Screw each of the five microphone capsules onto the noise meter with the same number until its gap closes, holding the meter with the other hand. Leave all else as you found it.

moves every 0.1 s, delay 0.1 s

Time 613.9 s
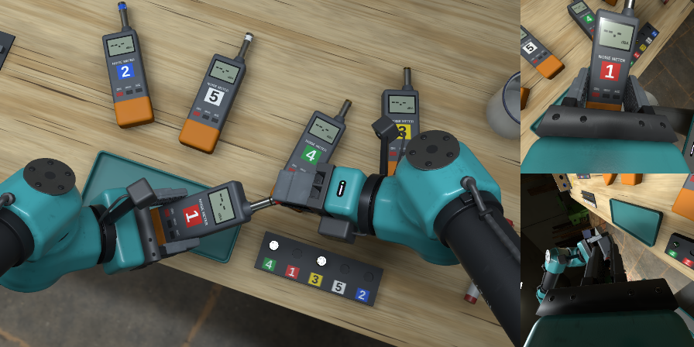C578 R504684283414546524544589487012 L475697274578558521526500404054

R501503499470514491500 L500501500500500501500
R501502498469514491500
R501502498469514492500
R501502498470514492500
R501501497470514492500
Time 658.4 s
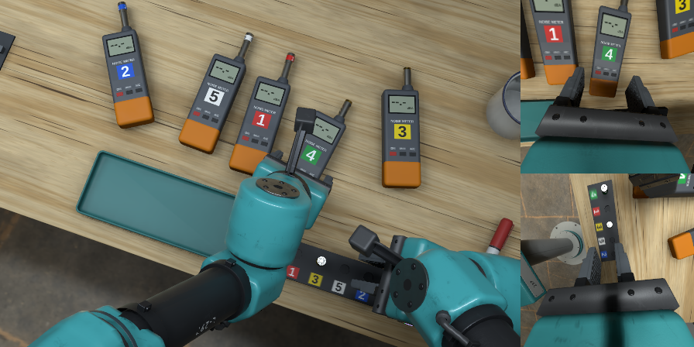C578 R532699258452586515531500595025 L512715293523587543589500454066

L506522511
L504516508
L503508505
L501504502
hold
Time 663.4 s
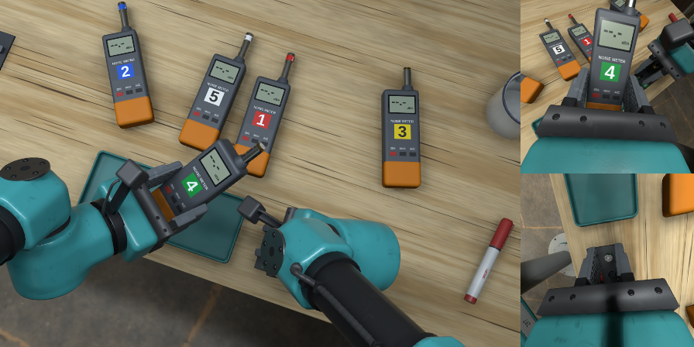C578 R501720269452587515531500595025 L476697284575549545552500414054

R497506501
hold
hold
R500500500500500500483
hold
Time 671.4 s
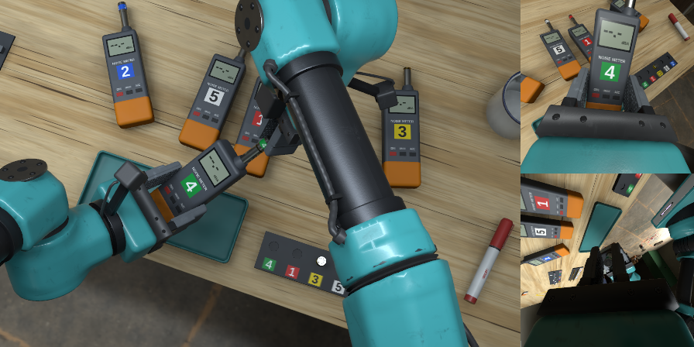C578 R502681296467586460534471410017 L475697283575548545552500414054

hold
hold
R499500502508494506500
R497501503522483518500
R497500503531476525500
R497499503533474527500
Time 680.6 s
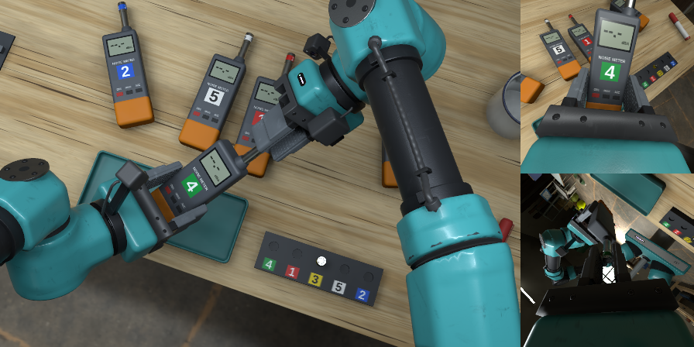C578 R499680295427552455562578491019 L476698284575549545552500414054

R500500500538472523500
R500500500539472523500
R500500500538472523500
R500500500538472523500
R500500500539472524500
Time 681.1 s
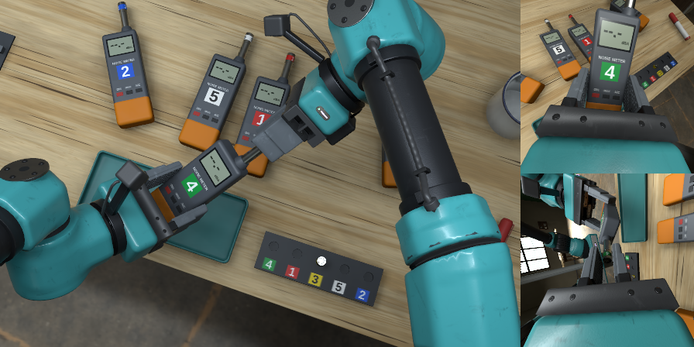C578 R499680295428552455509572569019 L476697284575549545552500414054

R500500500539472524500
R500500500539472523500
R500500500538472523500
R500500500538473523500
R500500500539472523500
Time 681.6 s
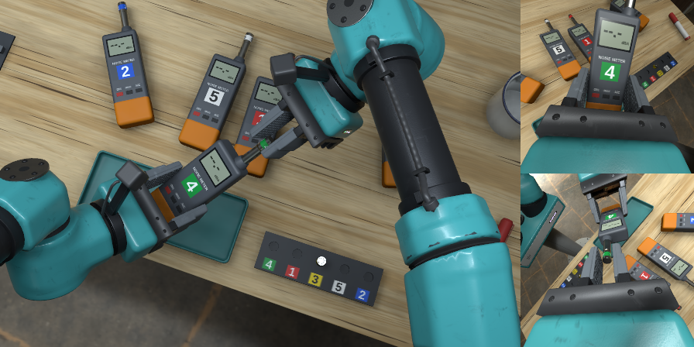C578 R499680295428552455447500585019 L476697284575549545552500414054

R500499500539472524500
R500500500538472523500
R500501500534476520500
R500500500520486512500
hold
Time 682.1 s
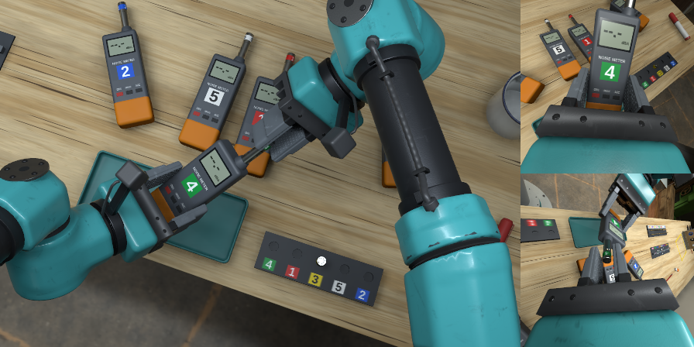C578 R499680295428553455433430525019 L476698284575549545552500414054

R500500500
R500500500500500500489
hold
hold
hold
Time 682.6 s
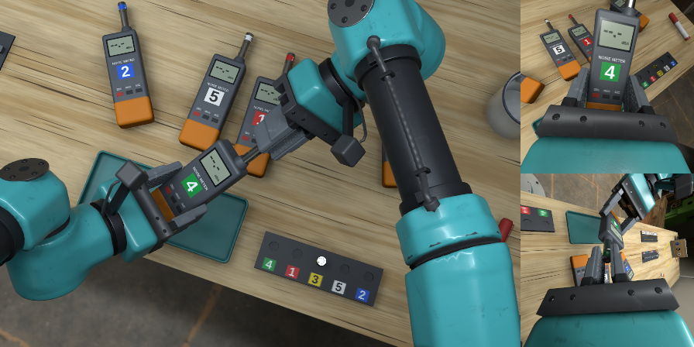C578 R499680295428553455435426519013 L476697284575548545552500414054

R500500500495504497500
R500500500480514488496
R500500500467524480500
R500500500463527478500
R500500500462528477500
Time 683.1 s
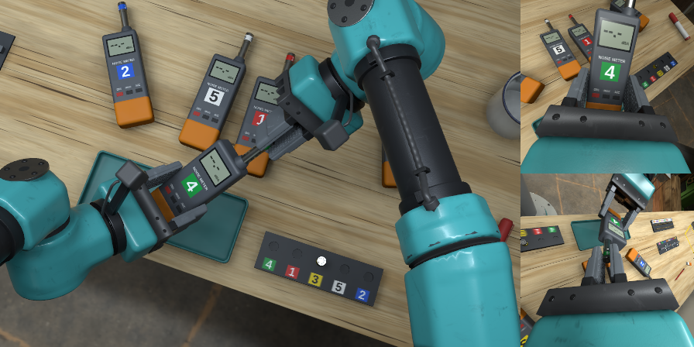C578 R499680295428552455431441542012 L476698284575549545552500414054

R500500500462527477500
R500500500461528476500
R499500500462528477500
R500500500462528477500
R500500500461528476500
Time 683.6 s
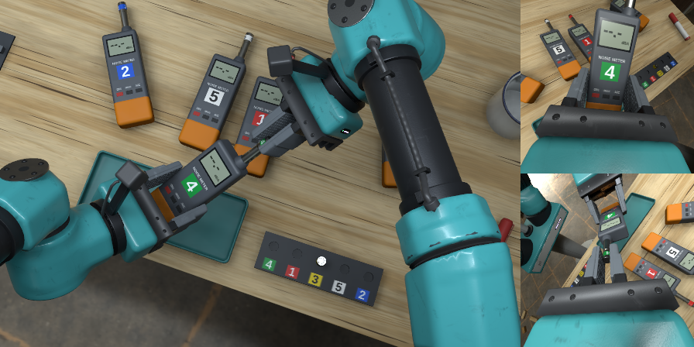C578 R499680295428552455464526589012 L476698284575548545552500414054

R500500500461528477500
R500500500461529476500
R500500500462528476500
R499500501462528477500
R500500501462528477500
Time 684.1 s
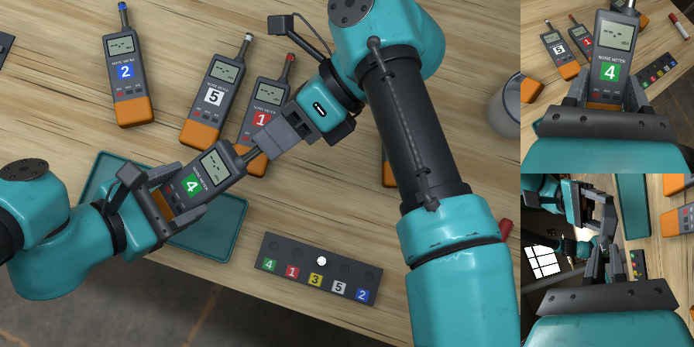C578 R499680295428553455524580555012 L476697284575548545552500414054

R500500500461528477500
R500500500461528477500
R500500500462528477500
R500500500462528476500
R500500500461529476500
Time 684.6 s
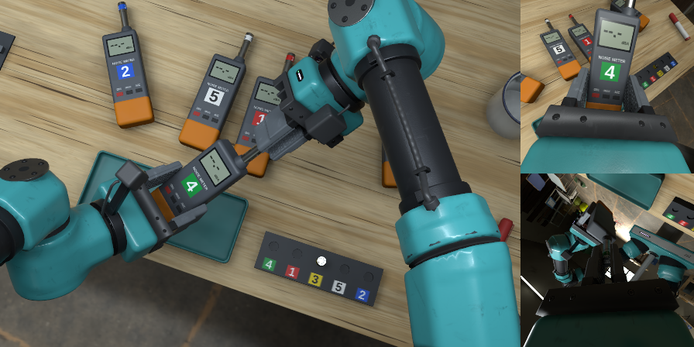C578 R499680295427552455568563463012 L476698284575548545552500414054

R500500500461528476500
R500500500461528476500
R500500501462528476500
R500500500462528476500
R500500500462528477500
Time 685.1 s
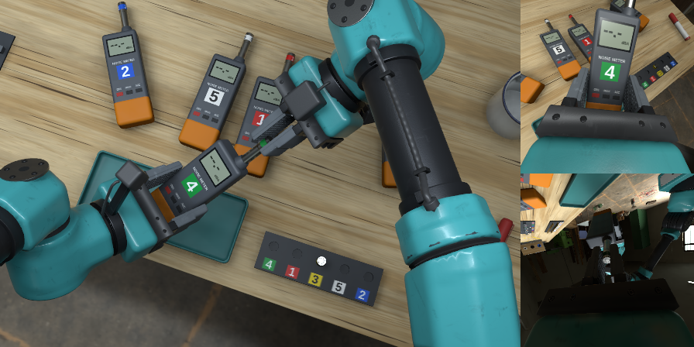C578 R499680295428552455545486412012 L476698284575548545552500414054

R500500500462528477500
R500500500462528477500
R500500500462528476500
R500500500462528477500
R500500500463528477500
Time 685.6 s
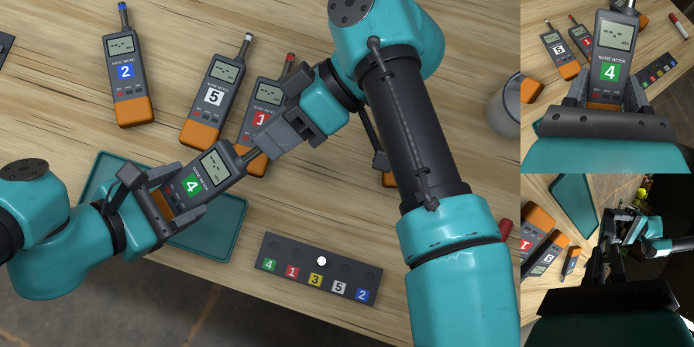C578 R499680295428552455487425435012 L476697284575548545551500414054

R500500500475519484500
R500500501489508493500
R500500501498501499500
R500500500
R500500500501500500510
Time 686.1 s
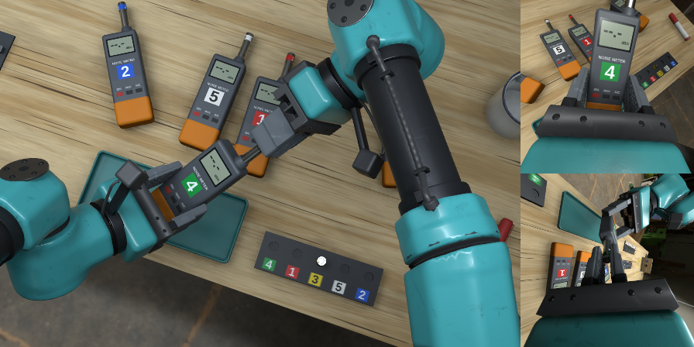C578 R499680295428552455450415482012 L476698284575548545552500414054

R500500500500500500507
R500500500500500500500
hold
R500500500501499501500
R500500500513491508500
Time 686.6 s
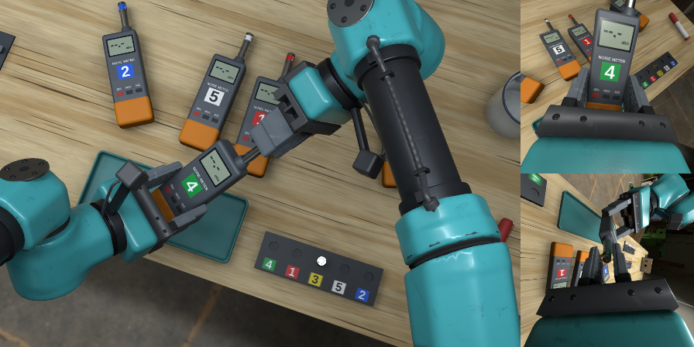C578 R499680295428552455450415482019 L476698284575549545552500414054

R500500500529480517500
R500500500537474522500
R500500500538472523500
R500500500539472523500
R500500500538472523500
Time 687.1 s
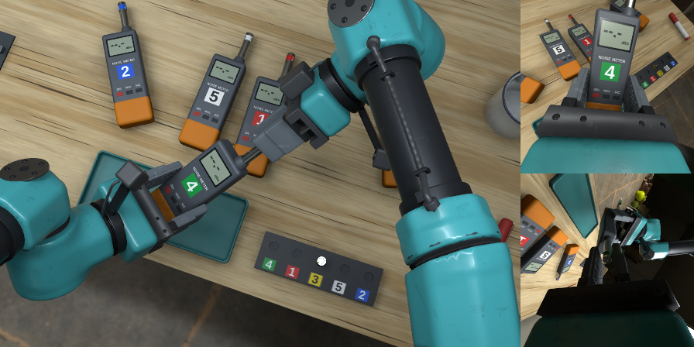C578 R499680295427552455498433426019 L476698284575549545552500414054

R500500500539472523500
R500500500539472523500
R500499500538472523500
R500500500538472523500
R500500500538472523500
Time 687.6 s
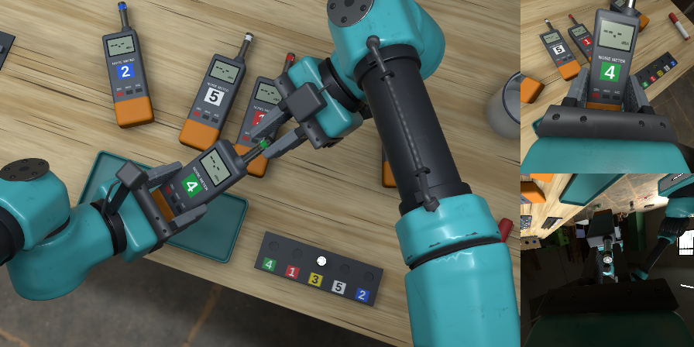C578 R499680295428553455556508418019 L476698284575549545552500414054

R501500500539472524500
R500501500539472524500
R500500500538472523500
R500500500538472522500
R500500500538472523500
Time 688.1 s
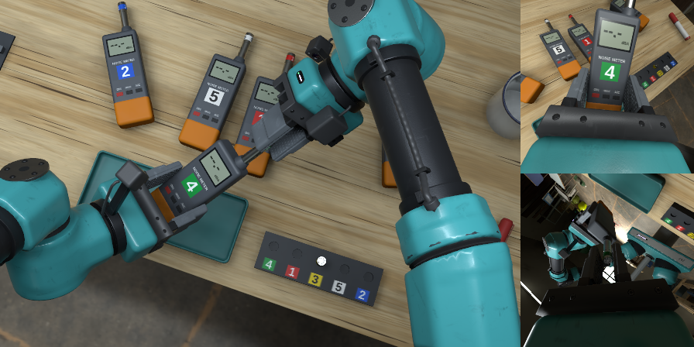C578 R499680295428552455564575485019 L476698284575549545552500414054

R500500500539472524500
R500500500538473523500
R500500500538472523500
R500500500539472523500
R500500500539472523500
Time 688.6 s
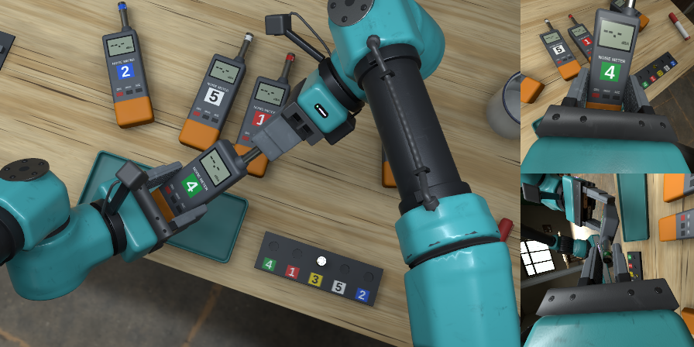C578 R499680295428552455512574566019 L476698284575549545552500414054

R500499500539472523500
R500500500538472523500
R500500500539472524500
R500500500539472524500
R500500500538472523500
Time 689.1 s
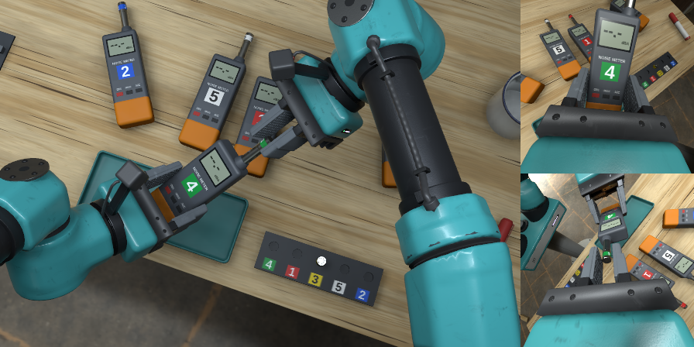C578 R499680295427552455450505586019 L476698284575549545552500414054

R500500500539472523500
R500500500539472523500
R500500500539472523500
R500500500532477519500
R500500500515489510500
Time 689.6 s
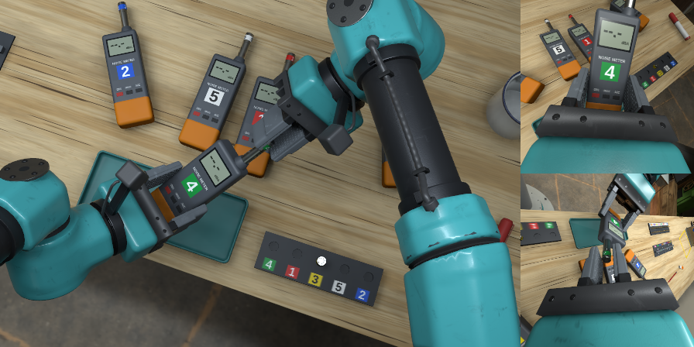C578 R499680295428553455432432529019 L476698284575549545552500414054

R500500500504497503500
hold
R500500499500500500489
hold
hold
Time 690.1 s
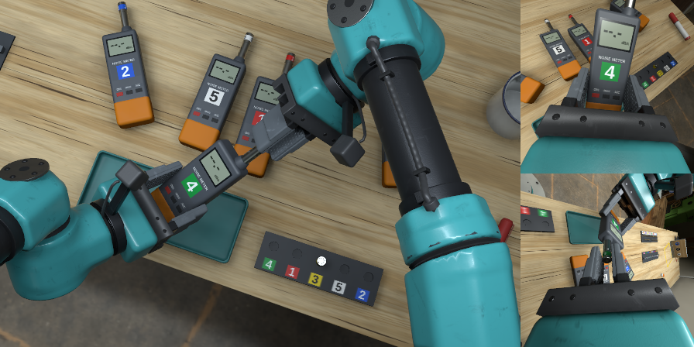C578 R499680295428552455435426519013 L476697284575548545552500414054

hold
R500500500492506495500
R500500500477516486496
R500500501466524480500
R500500501462528477500
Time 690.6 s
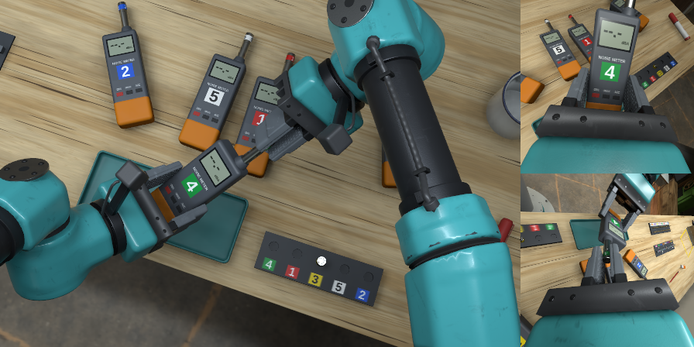C578 R499680295428552455431443545012 L476697284575548545552500414054

R500500500462528476500
R500499500462528476500
R500500500462528477500
R500500500462528477500
R500500500461528477500
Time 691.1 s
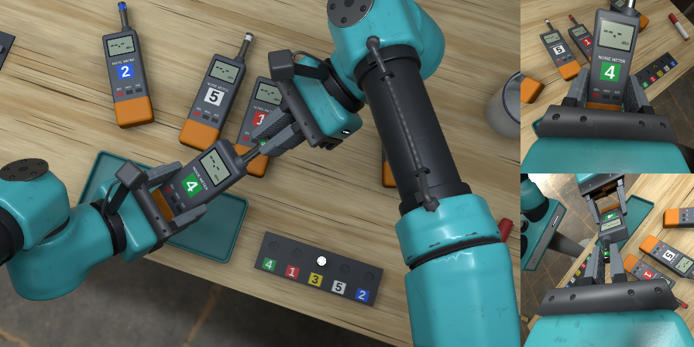C578 R499680295428553455455513588012 L476697284575548545552500414054

R500500500461528476500
R500500500461528477500
R500500500461529476500
R500500501462528476500
R500500501462528477500
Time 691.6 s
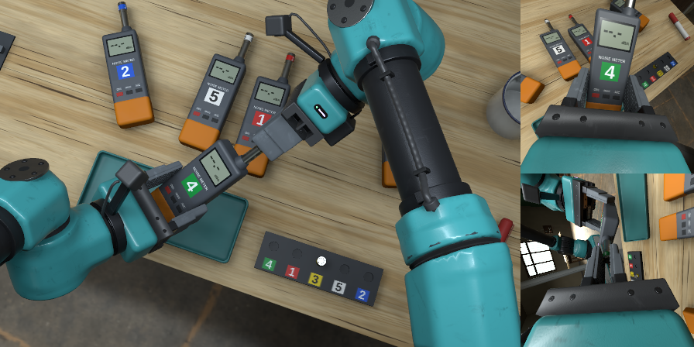C578 R499680295428553455526581552012 L476697284575548545552500414054

R500500500462528477500
R501500500462528477500
R500500500462528477500
R500500501461528476500
R500499500462528476500
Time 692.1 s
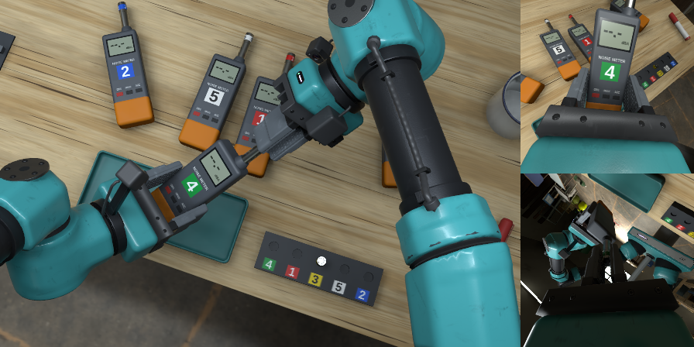C578 R499680295427552455568566467012 L476697284575548545552500414054

R500500500462528477500
R500500500461529477500
R500500501461528477500
R501499500462527477500
R500500500462528476500
